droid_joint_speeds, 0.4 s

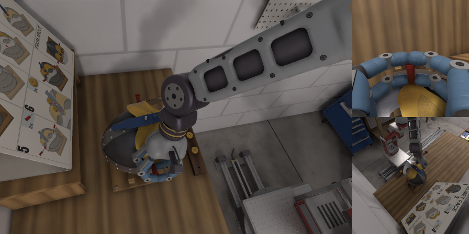R joints 34 50 93 37 40 -59, 755 -268 171, 26 29 -92, 96 -11 24, 0, tips 18 -8 130, 18 4 130, -18 13 131, -18 -11 130. Torso joints 559. Base. Camera 821 -118 702, -26 -48 -83, -95 26 15

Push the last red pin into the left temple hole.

[-0.05, -0.06, 0.08, 0.03, -0.04, 0.01, 1.00, 0.000, 0.000, 0.000, 0.000, 0.000, 0.000, 0.000, 0.000, 0.000, 0.000, 0.000, 0.000, 0.000, 0.000, -0.002, -0.007]
